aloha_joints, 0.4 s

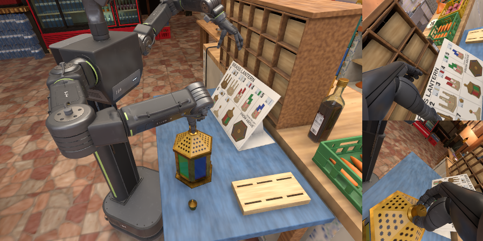R joints 92 44 -92 97 125 -72 -68, 464 -105 239, 1 1 -100, -41 91 0, 19, tips 13 23 104, 20 55 106, 5 54 105, -8 36 47, -18 35 43. L joints -9 114 23 115 95 -60 38, 478 338 386, 0 0 -100, -100 0 0, 81, tips 13 10 103, 18 -89 104, 3 -90 105, -11 -90 102, -24 -88 86. Torso joints 775. Base. Camera 668 -612 683, -35 72 -60, 92 40 -6
[-0.160, 1.997, 0.408, 2.014, 1.665, -1.052, 0.671, 1.00, 0.013, 0.010, 0.103, 0.018, -0.089, 0.104, 0.003, -0.090, 0.105, -0.011, -0.090, 0.102, -0.024, -0.088, 0.086, 1.599, 0.775, -1.605, 1.693, 2.175, -1.253, -1.178, 0.23, 0.013, 0.023, 0.104, 0.020, 0.055, 0.106, 0.005, 0.054, 0.105, -0.008, 0.036, 0.047, -0.018, 0.035, 0.043, 0.775, 0.000, 0.000, 0.000]

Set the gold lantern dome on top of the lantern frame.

[-0.159, 1.997, 0.407, 2.015, 1.664, -1.053, 0.671, 1.00, 0.013, 0.010, 0.103, 0.018, -0.089, 0.104, 0.003, -0.090, 0.105, -0.011, -0.090, 0.102, -0.024, -0.088, 0.086, 1.578, 0.776, -1.610, 1.693, 2.161, -1.239, -1.189, 0.05, 0.015, 0.038, 0.100, 0.018, 0.045, 0.103, 0.005, 0.049, 0.103, -0.008, 0.036, 0.047, -0.018, 0.034, 0.043, 0.775, 0.000, 0.000, 0.000]
